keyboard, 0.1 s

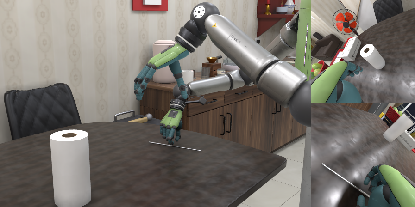R 73 509 1437, -1 100 0, -44 0 -90, 15, tips 18 26 107, 17 69 108, 6 43 74, -10 40 66, -21 39 60. L 17 203 956, 0 100 0, 100 0 0, 96, tips 15 12 123, 21 -106 124, 4 -106 125, -13 -107 122, -28 -104 102. Camera 522, 0 23 97, 100 0 0

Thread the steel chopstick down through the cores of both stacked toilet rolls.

R> f3 s2
